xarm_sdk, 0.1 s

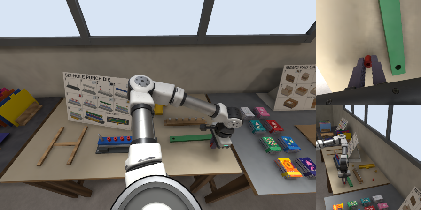R 534 -296 31, 0 0 -100, 100 0 0, 14. Base. Camera 252 -3 612, 71 -2 -71, -3 -100 0
arm.set_servo_cartesian([533.7, -296.2, 31.4, 179.9, 0.1, 90.3])
arm.set_gripper_position(108)
base.move(0.0, 0.0, 0.0)

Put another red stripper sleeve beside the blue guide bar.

arm.set_servo_cartesian([535.6, -266.2, 55.4, 179.9, 0.1, 90.3])
arm.set_gripper_position(1)
base.move(0.0, -0.1, 0.0)
